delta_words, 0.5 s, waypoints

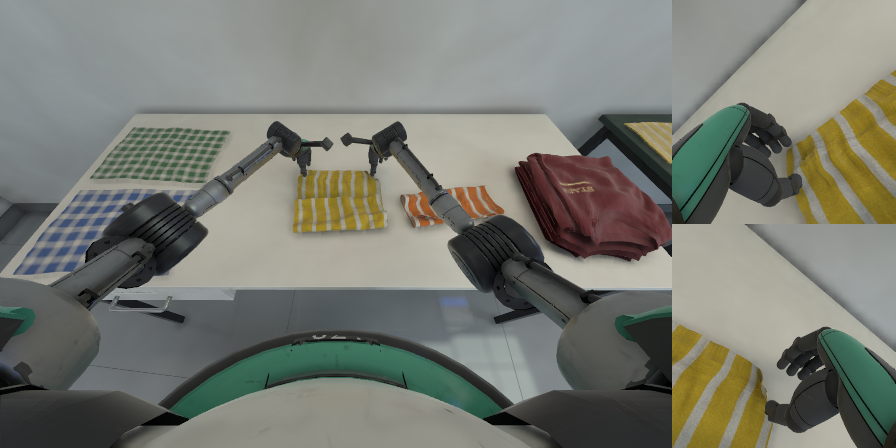R 123 526 570, 1 100 3, 10 -4 99, 40, tips 15 19 124, 21 74 125, 4 74 126, -12 75 121, -28 76 109. L -102 533 570, 0 100 1, -7 1 -100, 34, tips 15 -22 124, 21 -72 125, 4 -71 125, -12 -72 122, -27 -74 109. Base. Head 0 54. Camera 1368, 0 84 54, 100 0 0

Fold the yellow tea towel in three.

R left 2 down 10 away 2 cw 18 open 1t500500500i500500500m500500500r500500500l500500500 L left 1 down 13 away 1 cw 7 open 1t500500500i500500500m500500500l500500500
